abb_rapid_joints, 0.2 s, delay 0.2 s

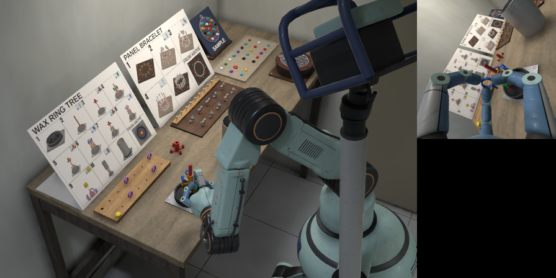R joints -48 34 129 -81 92 -12, 364 84 145, 62 -78 -12, -13 6 -99, 20, tips 0 -19 131, 16 9 132, -15 9 132. Torso joints 228. Base. Camera -63 1022 1186, 29 -70 -65, -92 -39 1
MoveAbsJ [-47.7,34.2,129.3,-81.5,91.6,-12.3], vmax, fine, tool0;
g_MoveTo 20.2;
Set_thumb [0.0,-19.0,131.4];
Set_index [15.8,8.9,131.8];
Set_middle [-14.8,8.6,131.9];
Set_torso [228.2];
Set_base [0.0,0.0,0.0];

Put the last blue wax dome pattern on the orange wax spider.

MoveAbsJ [-46.2,40.1,127.9,-82.7,91.9,-8.2], vmax, fine, tool0;
g_MoveTo 18.6;
Set_thumb [0.0,-18.8,131.3];
Set_index [14.7,8.2,131.0];
Set_middle [-13.8,8.4,131.5];
